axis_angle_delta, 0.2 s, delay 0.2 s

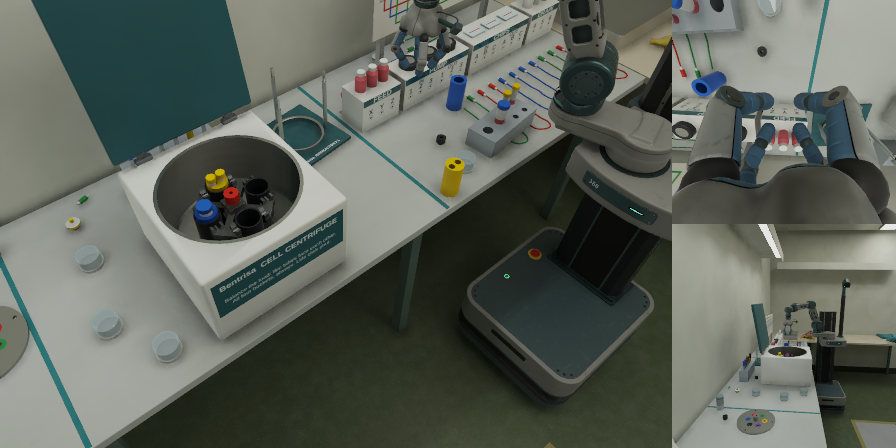R 291 -502 268, 0 0 -100, 75 -66 0, 44, tips 0 -31 157, 31 0 157, 0 31 157, -32 0 157. Base. Camera 1184 299 1053, -39 -51 -77, -78 62 -1

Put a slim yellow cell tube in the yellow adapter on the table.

position: 0.1 0.0 0.0; rotation: -0.01 1.00 -0.01 0.1; gripper: 4.4; index: 0.0 0.0 0.0; middle: 0.0 0.0 0.0; ring: 0.0 0.0 0.0
base: -6.6 0.0 0.0
